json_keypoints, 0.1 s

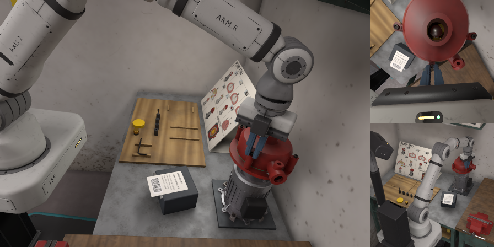R 679 -19 290, 0 0 -100, 88 -48 0, 8. Base. Camera 507 -429 637, 1 82 -58, 99 7 11
{"arm": {"points": [678.9, -18.8, 410.0, 666.6, -12.2, 290.0, 691.1, -25.5, 290.1]}, "base": [0.0, 0.0, 0.000]}

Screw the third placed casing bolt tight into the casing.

{"arm": {"points": [677.2, -17.2, 410.3, 671.5, -8.8, 290.3, 682.7, -25.9, 290.3]}}
